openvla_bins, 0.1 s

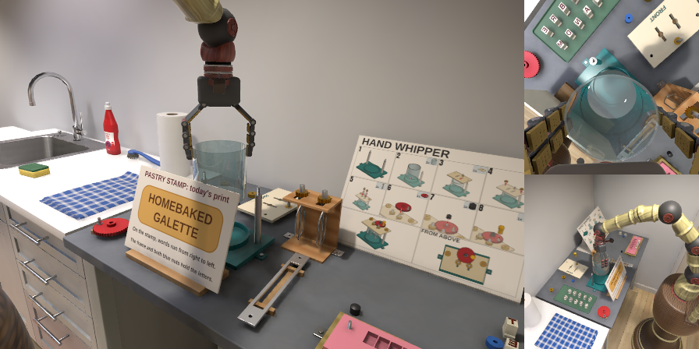R -100 -45 790, -2 95 31, 98 -4 18, 125. Base. Camera 448, 3 -94 -33

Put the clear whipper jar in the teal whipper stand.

128 142 133 128 128 128 224 128 128 128
